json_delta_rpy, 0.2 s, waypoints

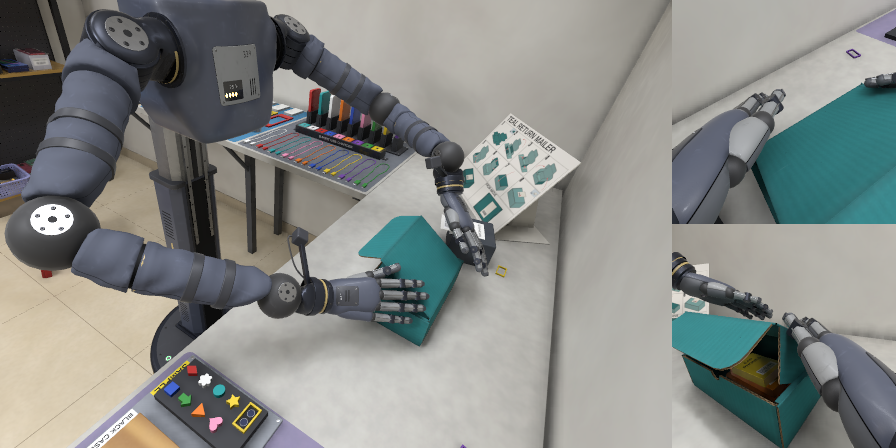R 558 -85 917, 5 79 -62, 91 23 35, 28, tips 56 104 74, 27 143 97, 5 150 106, -18 145 98, -40 123 85. L 631 90 943, -17 -41 -90, -96 26 6, 30, tips 56 -103 74, 27 -143 97, 5 -154 102, -17 -144 97, -40 -123 85. Base. Camera 709 -592 1414, -38 74 -56, 85 52 12

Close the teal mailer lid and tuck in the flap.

{"right": {"position": {"x": 0.2, "y": 0.2, "z": -0.6}, "rotation": {"roll": 0.0, "pitch": 0.1, "yaw": -0.1}, "grip": 0.28, "thumb": {"thumb_x": -0.7, "thumb_y": -0.3, "thumb_z": 1.0}, "index": {"index_x": 0.1, "index_y": 0.0, "index_z": 0.0}, "middle": {"middle_x": 0.0, "middle_y": 1.6, "middle_z": -2.6}, "ring": {"ring_x": 0.0, "ring_y": -0.7, "ring_z": 0.7}, "little": {"little_x": -0.2, "little_y": -0.9, "little_z": 0.5}}, "left": {"position": {"x": 12.2, "y": -3.1, "z": -19.0}, "rotation": {"roll": 7.0, "pitch": 0.3, "yaw": -5.7}, "thumb": {"thumb_x": 0.0, "thumb_y": 0.6, "thumb_z": 0.7}, "index": {"index_x": -0.4, "index_y": 0.6, "index_z": 0.9}, "ring": {"ring_x": -0.1, "ring_y": -0.2, "ring_z": 0.5}, "little": {"little_x": 0.1, "little_y": 0.4, "little_z": 0.4}}}
